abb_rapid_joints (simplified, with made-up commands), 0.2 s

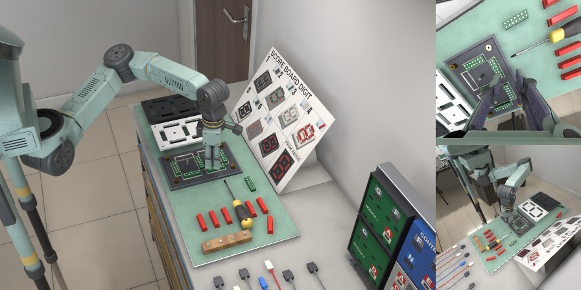R joints -44 106 80 106 72 95 -37, 686 -89 99, 0 0 -100, -45 -90 0, 29. Torso joints 618. Base. Camera 333 -1082 1115, 26 69 -67, 94 -34 0
MoveAbsJ [-44.4,105.8,79.6,105.6,72.1,95.3,-37.1], v10, fine, tool0;
g_MoveTo 28.7;
Set_torso [618.2];
Set_base [0.0,0.0,0.0];

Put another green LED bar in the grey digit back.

MoveAbsJ [-39.0,104.1,80.3,99.0,74.4,97.0,-17.7], v200, fine, tool0;
Set_base [-0.1,-0.1,0.0];
